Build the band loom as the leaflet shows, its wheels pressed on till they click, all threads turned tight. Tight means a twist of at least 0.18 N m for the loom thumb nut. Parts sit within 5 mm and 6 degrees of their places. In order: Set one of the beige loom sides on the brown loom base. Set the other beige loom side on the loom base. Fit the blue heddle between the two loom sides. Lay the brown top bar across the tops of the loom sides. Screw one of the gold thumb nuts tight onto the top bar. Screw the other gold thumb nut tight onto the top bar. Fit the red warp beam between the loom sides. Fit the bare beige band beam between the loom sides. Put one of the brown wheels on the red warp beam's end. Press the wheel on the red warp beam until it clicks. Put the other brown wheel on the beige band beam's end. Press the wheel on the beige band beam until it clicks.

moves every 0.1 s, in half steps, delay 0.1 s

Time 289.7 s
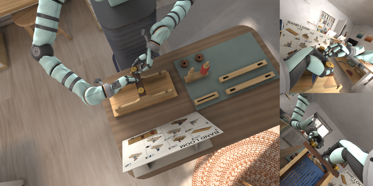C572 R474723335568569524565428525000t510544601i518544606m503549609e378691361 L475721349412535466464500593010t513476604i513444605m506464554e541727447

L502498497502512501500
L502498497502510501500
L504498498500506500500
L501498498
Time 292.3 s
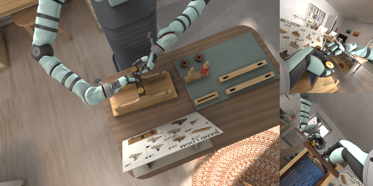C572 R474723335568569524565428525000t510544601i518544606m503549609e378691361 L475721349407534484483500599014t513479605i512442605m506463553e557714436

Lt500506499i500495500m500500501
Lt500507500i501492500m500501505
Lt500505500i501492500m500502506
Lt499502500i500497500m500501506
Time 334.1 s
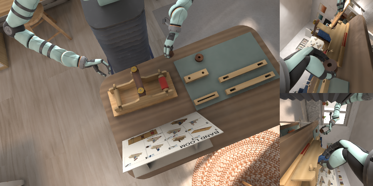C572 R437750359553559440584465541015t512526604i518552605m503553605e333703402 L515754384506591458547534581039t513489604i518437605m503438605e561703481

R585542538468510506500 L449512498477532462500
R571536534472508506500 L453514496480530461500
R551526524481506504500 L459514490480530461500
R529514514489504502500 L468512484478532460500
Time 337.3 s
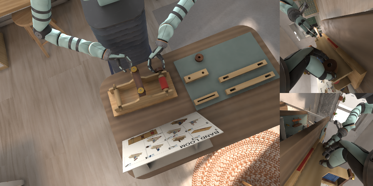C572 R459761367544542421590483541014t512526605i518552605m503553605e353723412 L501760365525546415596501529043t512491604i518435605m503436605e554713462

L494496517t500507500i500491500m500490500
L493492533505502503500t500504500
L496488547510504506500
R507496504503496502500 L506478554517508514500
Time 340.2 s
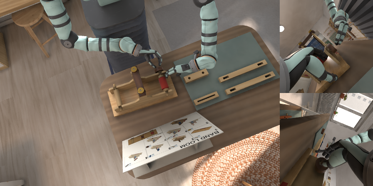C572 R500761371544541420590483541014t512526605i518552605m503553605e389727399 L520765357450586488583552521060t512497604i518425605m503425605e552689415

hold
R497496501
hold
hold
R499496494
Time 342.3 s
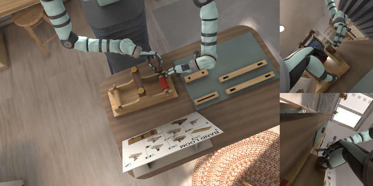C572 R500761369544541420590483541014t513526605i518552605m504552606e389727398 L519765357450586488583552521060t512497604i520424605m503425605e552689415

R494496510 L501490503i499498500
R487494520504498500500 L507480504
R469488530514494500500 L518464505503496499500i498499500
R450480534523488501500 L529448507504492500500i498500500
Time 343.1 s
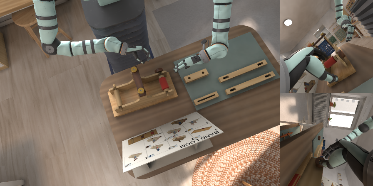C572 R482755376552563442585473546014t513526605i518552605m504552606e372716384 L532748360450586487576550540065t512499604i517422605m503422605e565675423

R406456447537488505500e428384435 L578442541528452508500
R410460437537488505500 L578458545528450508500
R412466429536490504500 L576474549527450506500
R414472423534492506500 L574488552527450506500
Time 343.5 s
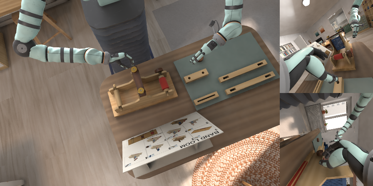C572 R462747365553578467582463545014t513526605i518552605m504552606e355692370 L550737369451586486552542575065t512499604i517422605m503422605e575661440

R415480417536494504500 L568504553528452508500e510474547
R418488414536494504500 L561520553528452508500e506482535
R420496413537494505500e515462481 L550536549527450506500e506494535
R425504416537494505500 L538548544527450506500
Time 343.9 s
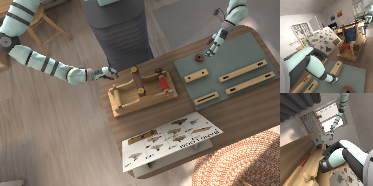C572 R443744347552585491581455538014t513526605i518552605m504552606e351672365 L565740380451586486516525596065t512499604i517422605m503422605e577654452

R434514425533496504500 L522560533526452507500
R445518434528498504500 L505568525525456506500
R461516453519498503500 L492566516521466504500
R475512472509500501500 L483558508515476503500
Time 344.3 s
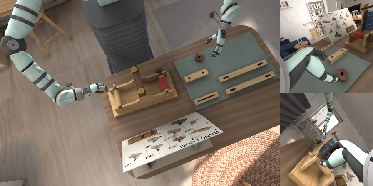C572 R430748332550586514581449528014t513526605i518552605m504552606e358673361 L569754387451586486481505598065t512499604i517422605m503422605e578658456

R488506490503500502500 L482540503507486500500
R496500500 L487520501503494499500
R497496501500500500500 L493506500
R499496502
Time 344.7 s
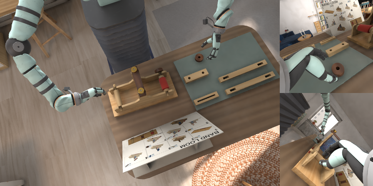C572 R428749330549586516581449527014t513526605i518552605m504552606e361676360 L566762387451586486471499596065t512499604i517422605m503422605e578665456

R499498502
L499498502
Lt500497500i500503500m500503500
L494502501t500495500i500504500m500502500
L490510501t501484500i500510501m500505500
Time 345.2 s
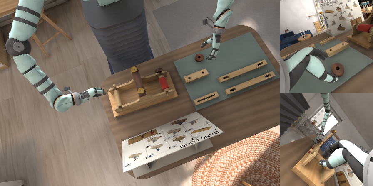C572 R428749330549586516581448527014t513526605i518552605m504552606e361676360 L566763387452586486472499596064t512499604i517422605m503422605e577665456

L487520499t500496500i500503500m500501500
L482528495t500502500i500499500m500501500
L479530496
L481528497
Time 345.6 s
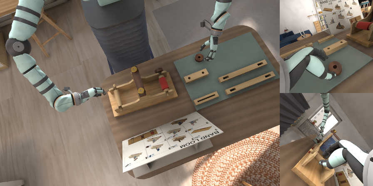C572 R428749330549586516581448527014t513526605i518552605m504552606e361676360 L563768386451586486472499596052t513491605i517428605m503426605e577670455

L485520497
L491512499
hold
hold
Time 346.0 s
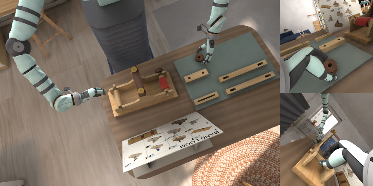C572 R428749330549586516581448527014t513526605i518552605m504552606e361676360 L560773386451586486472499596057t512495604i517425605m503426605e576675455

hold
Lt500495500i500505500m500505500
hold
Lm500505500
Lt500496500i500505500m500505500
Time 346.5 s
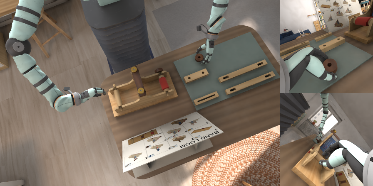C572 R428749330549586516581448527014t513526605i518552605m504552606e361676360 L560773386452586486472499596051t513493605i517429605m503429605e576675455

Lt500496500i500505500m500505500
Lt500496500i500505500m500505500
Lt500496500i500505500m500505500
Lt500501500i501500500m500505500
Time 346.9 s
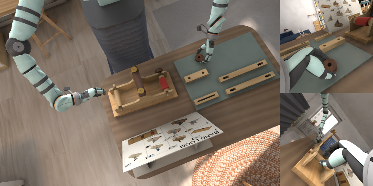C572 R428749330549586516581448527014t513526605i518552605m504552606e361676360 L560773386452586486472499596042t513489605i517433605m503434605e576675455

Lt500498500i500501500m500501500
Lt501492499i500504499m500501499
Lt501486498i500508499m500502499
Lt501485498i500509499m500504499
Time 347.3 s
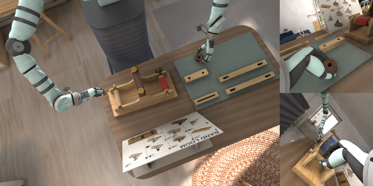C572 R428749330549586516581448527014t513526605i518552605m504552606e361676360 L560773386452586486472499596041t513489604i518435605m503436605e576675455

Lt501485498i500510499m501505499
Lm501506499
hold
hold
R502502501 L497490501
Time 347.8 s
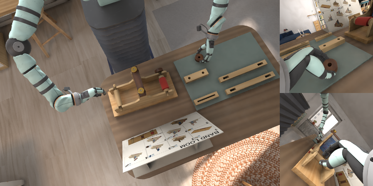C572 R428749330549586516581448527014t513526605i518552605m504552606e361676360 L560773386452586486472499596039t513487604i518435606m504436605e576675455

R506508502 L497480501
R511516502 L491462499498504499500
R514524504 L480446494498508496500
R517530506 L464432489496514488500
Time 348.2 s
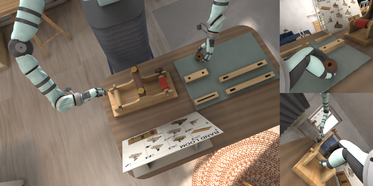C572 R430752330549586517581448527014t513526605i518552605m504552606e363678360 L559769385452587486473500596039t513487604i518436606m504436605e576672456

R518532509 L445426486493522481500
R516528512 L424432485487530475500
R514524511 L409442487483536470500
R509518508 L399452490480538468500
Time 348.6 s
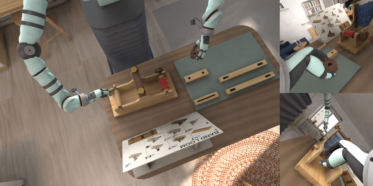C572 R434759331549586517581448527014t513526605i518552605m504552606e368684361 L548755382462592489489508599039t513488604i518436606m504436605e577670464

R506510506 L391464489476538468500
L383476489476536468500
L377488492476534470500
L373496494477534473500e466582468
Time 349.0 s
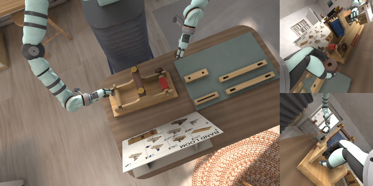C572 R436762332549586516581448527014t513526605i517552605m504552606e370687361 L525747379483597481522523595039t513488604i518436606m504436605e574683468

L372502496477532473500e457582460
L372508496477530473500
L373512494476528475500
L374518493475526477500
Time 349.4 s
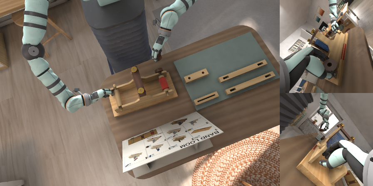C572 R435762332549586516581448527014t513526605i517552605m504552606e370686361 L497748377497594466550531581039t513488604i518436606m504436605e564702460

L375520491475526477500
L377522488474526474500e417560451
L379526484472524473500e414550449
L384528478470522473500e411540450
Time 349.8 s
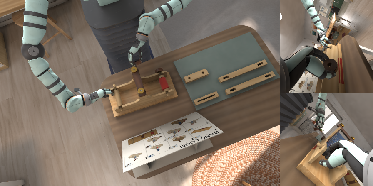C572 R435762332549586516581448527014t513526605i517552605m504552606e370687361 L470753374507585448571533563039t513487604i518436606m504436605e545719451

L392526469468522472500
Ri501500500 L408522458466522468500
L430518450466520468500
L456512450474516474500
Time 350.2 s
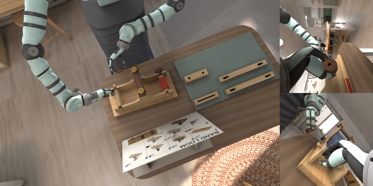C572 R435762332549586516581448527014t513526605i518552605m504552606e370686361 L446758365514566426587528542039t513488604i518436606m504436605e525726440

L480508454480512480500e478480445
L498504466489508488500e494480458
L503498481496504495500e500490478
L504498493498500499500e501496491
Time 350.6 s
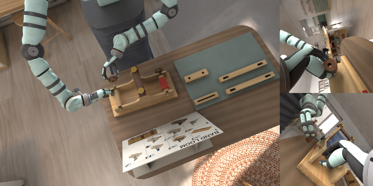C572 R435762332549586516581448527014t513526605i518553605m504552606e370686361 L439760355516551415594519529039t513488604i518436606m504436605e518724430

Ri499500500
R501496503
hold
hold
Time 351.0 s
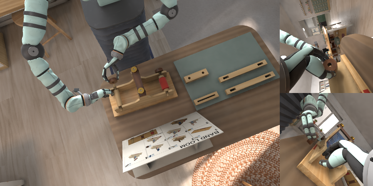C572 R435762332549586516581448527014t513526605i517553605m504552606e370687361 L439760354516550415594519529039t513488604i518436606m504436605e518723429

L502496501
R503496502
R505496503
hold
R502496504
hold
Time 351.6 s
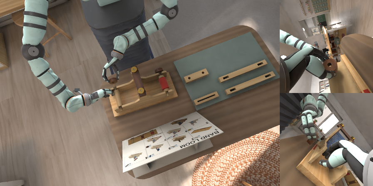C572 R436762332549586516581448527014t513526605i517553605m504552606e370687361 L439760353516550415594519529039t513488604i518436606m504436605e518723429

hold
L503498499
L502498497
L503496492498500499500
L505496489
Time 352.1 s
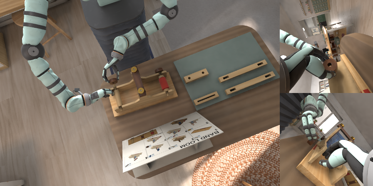C572 R436762332549586516581448527014t513526605i517553605m504552606e370687361 L440760352516550415594519529039t513488604i518436606m504436605e518723428

L505498489498498499500
L505496489
L505496489
L506496487
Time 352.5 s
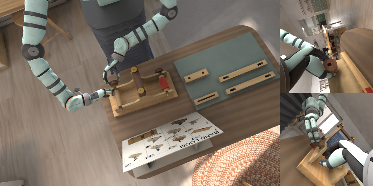C572 R436762332549586516581448527014t513526605i517553605m504552606e370687361 L440760349517549415594518530039t513488604i518436606m504436605e518722427

L505498489
L503498495
L503496499
hold
